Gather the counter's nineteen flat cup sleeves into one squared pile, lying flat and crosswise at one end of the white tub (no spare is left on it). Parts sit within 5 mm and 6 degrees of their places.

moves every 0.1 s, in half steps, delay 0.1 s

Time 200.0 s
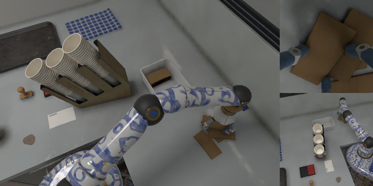C559 R580703327501600498476499403067t500459647i536521647m463522647e501628310

Rt500509498i489493497m513492497
Rt500513497i485491496m516490496
hold
Ri490492497m510492497
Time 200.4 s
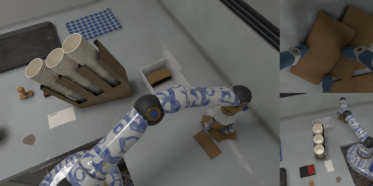C559 R580704327501600499476499403059t500459647i529520646m470520646e501628310

hold
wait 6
R500480500
R497456502500494500500
R483428514501474502500
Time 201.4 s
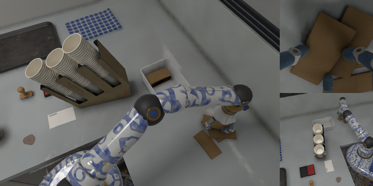C559 R580699327501600499478499403059t500459647i529520646m471520646e501626309

R467414530500450503500
R456410541500428503500
R449418546501416502500
R446436548502412503500
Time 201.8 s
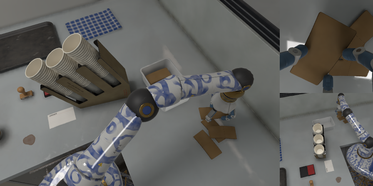C559 R572682335501600499524499403058t500459647i529520646m471520646e494616309

R444458549502412503500
R446480548501412502500e462474512
R446494548501412502500
R446500548501410502500
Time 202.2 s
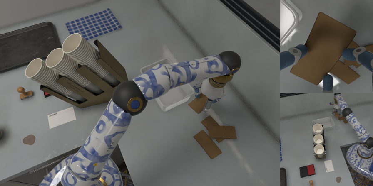C559 R560676345500600501578500437058t500459647i529520646m471520646e486609311

R448502548501410502500
R447500550503412500500
R445500551503412500500
R446500548503412500500
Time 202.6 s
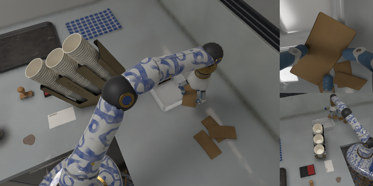C559 R549677356500600502600500496058t500459647i529520646m471520646e480605312

R446500548503410500500
R446500548503410500500
R446500548503412500500e479496508
R446500548503412500500
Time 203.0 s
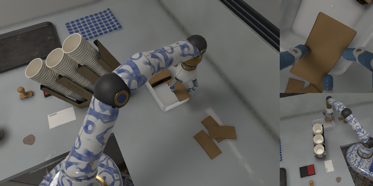C559 R537677366498600503582499558058t500459647i529520646m471520646e476603312

R447502550504412499500
R448500548504412499500
R446500548503412498500
R444500549503412498500
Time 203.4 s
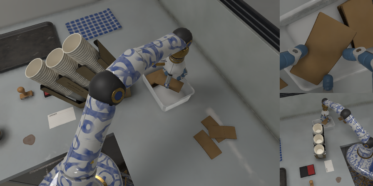C559 R526677376498600504531497595058t500459647i529520646m471520646e473603314

R446500548505414497500
R451500545505418497500
R457500540503426498500
R466500531503444498500
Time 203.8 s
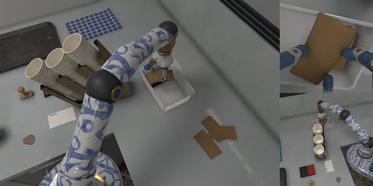C559 R515677385497600506473494596058t500459647i529520646m471520646e471604315

R478500521503462500500
R487500509503480500500
R497500502
hold
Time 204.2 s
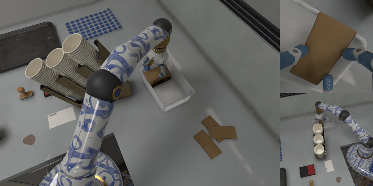C559 R512677388497600507455492589058t500459647i529520646m471520646e471604316

hold
R515510521507500503500
R526526540512500506500
R523550543511502505500
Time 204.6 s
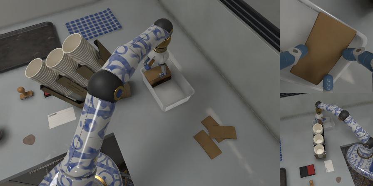C559 R515679392494599511456488589058t500459647i529520646m471520646e474609318

R512566531507502503500
R501558519506500501500
R499540508
R498518501
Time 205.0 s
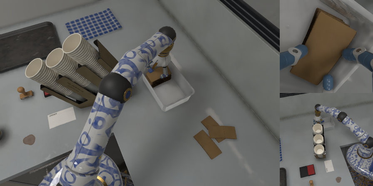C559 R516691397493599514456484589058t500459647i529520646m471520646e477615320

hold
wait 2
Rt500511498i494493498m506493498
Rt500505499i501497499m500497499
Rt500498500i508501501m492501501
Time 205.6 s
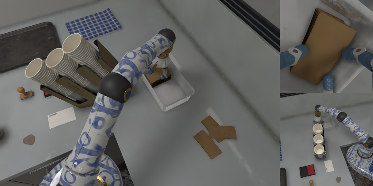C559 R516691397493599514456484589059t500459647i529520646m471520646e477615320

Rt500495500i511503501m489503501
Rt500495500i512503501m488503501
R500500500i506502500m495502500
Rt500499500i502501500
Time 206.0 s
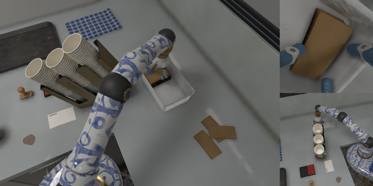C559 R516691397493599514456484589076t500454647i540523647m460523647e477615320

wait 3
R500480497
R503456493
R508428484
R520414469497504500500
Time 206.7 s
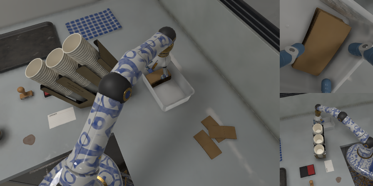C559 R516685396493599514456484589076t500454647i540523647m460523647e477612318

R542436438496510501500
R564470411494516502500e510460461
R577494394493518500500
R579500390493518500500
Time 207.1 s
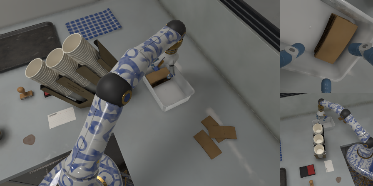C559 R526675382494599512464486592076t500454647i540523647m460523647e478603311

R579502390492518499500
R579504390492520499500
R578504392492520499500
R578504392493520500500
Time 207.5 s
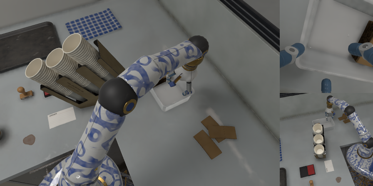C559 R543675359496600508477491597076t500454647i540523647m460523647e484599302

R581506392494518499500
R579510393493518497500
R576522395493518497500
R574536399493518497500
